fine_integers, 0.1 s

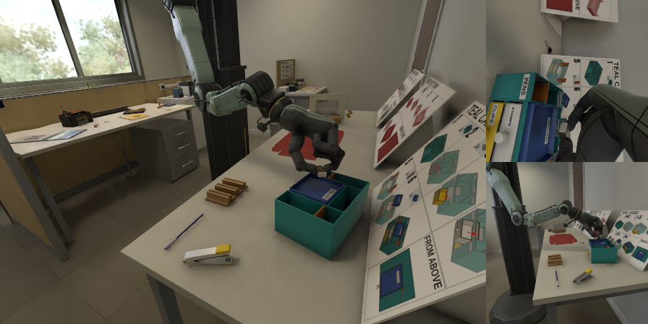R 361 652 915, 57 42 -70, -58 82 2, 6, tips 22 38 128, 24 71 131, 8 54 76, -13 52 68. Base. Camera 820 756 1154, -75 -52 -41, -55 84 -7
36136,65158,91450,-7115,22668,3202,551,2199,3788,12844,2435,7103,13079,799,5395,7591,-1342,5165,6789,0,0,0

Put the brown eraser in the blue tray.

36200,65118,91437,-7106,22690,3238,0,2301,4037,12794,2425,6855,12924,797,5403,7627,-1342,5115,6831,0,-2,0
